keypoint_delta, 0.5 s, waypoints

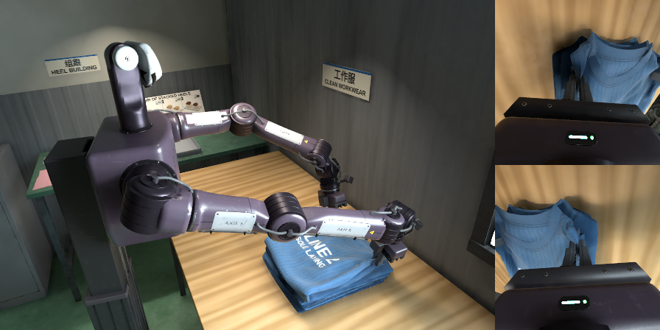R 353 758 830, -9 96 26, 37 27 -89, 6. L 271 759 1031, 13 96 -26, 35 -29 -89, 6. Base. Camera 842, -3 44 90, 100 6 0

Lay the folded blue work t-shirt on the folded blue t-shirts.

R501499500501501495498499503 L501500500498501505501498497 B500500500
